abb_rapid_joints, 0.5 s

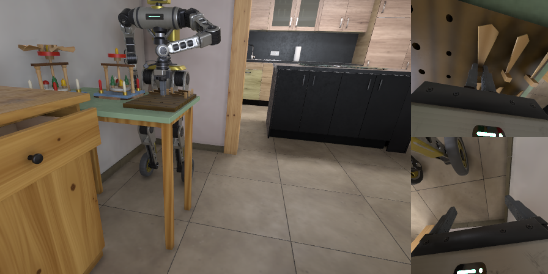R joints -31 16 -30 31 -34 2 -117, -143 -290 469, -7 5 -100, 6 -100 -5, 110. L joints 64 40 -90 93 -112 74 -34, 435 179 819, 0 0 -100, -100 0 0, 10. Torso joints 465. Base. Camera 1546 650 1032, -91 -19 -36, -22 97 4
T_ROB_R: MoveAbsJ [-31.5,15.6,-29.7,30.9,-33.6,1.9,-116.8], vmax, fine, tool0;
T_ROB_R: g_MoveTo 110.0;
T_ROB_L: MoveAbsJ [63.9,39.8,-90.5,93.1,-111.8,74.4,-33.5], vmax, fine, tool0;
T_ROB_L: g_MoveTo 10.3;
Set_torso [465.0];
Set_base [0.0,0.0,0.0];

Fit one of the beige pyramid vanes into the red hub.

T_ROB_R: MoveAbsJ [-31.5,15.5,-29.6,30.8,-33.6,2.0,-116.9], vmax, fine, tool0;
T_ROB_L: MoveAbsJ [70.2,42.4,-86.9,100.4,-106.5,82.6,-31.3], vmax, fine, tool0;
T_ROB_L: g_MoveTo 0.4;
Set_base [0.0,-0.1,0.0];
